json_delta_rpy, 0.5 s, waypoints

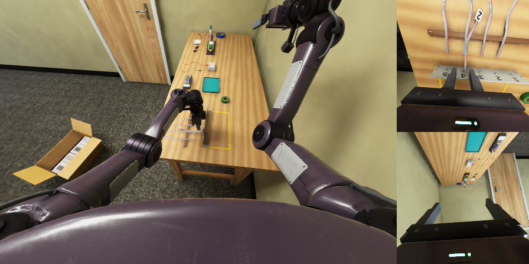R 746 -288 528, 86 7 -50, -5 100 4, 110. L 592 -12 93, -1 -9 -100, 99 -13 1, 30. Camera 129 -2 729, 55 -1 -84, -1 -100 0

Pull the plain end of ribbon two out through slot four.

{"right": {"position": {"x": 0.1, "y": 0.0, "z": -0.1}}, "left": {"position": {"x": 2.4, "y": 13.3, "z": 26.6}, "rotation": {"roll": 0.1, "pitch": 0.4, "yaw": -0.1}}}
